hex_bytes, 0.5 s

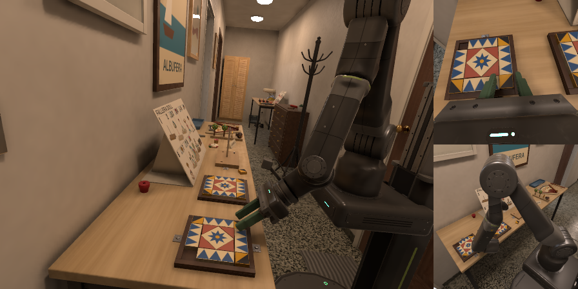R 96 352 499, -72 70 5, 8 0 100, 39. Camera 389, 3 29 96, 100 -9 0

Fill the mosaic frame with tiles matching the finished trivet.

7F38187FF800800800A5F
